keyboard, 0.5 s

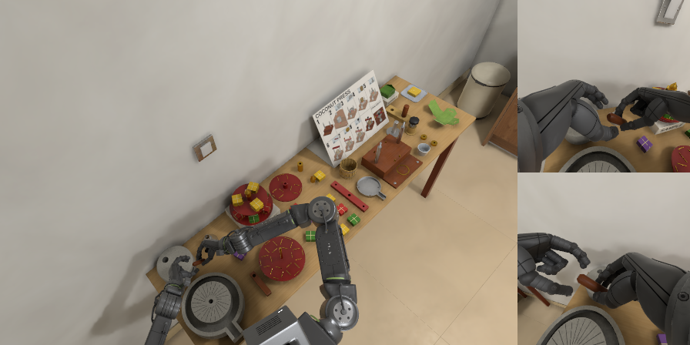R -354 1247 503, -56 67 -49, -65 0 76, 11, tips 12 25 104, 20 48 106, 5 49 105, -8 36 47, -18 35 42. L -380 1217 474, 49 69 53, 69 6 -72, 42, tips 13 -12 104, 20 -67 105, 5 -67 105, -8 -34 56, -18 -33 50. Base. Camera 2257, -9 81 57, 99 11 0

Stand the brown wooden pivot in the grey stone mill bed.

R> x11 L> d7 f9 w7
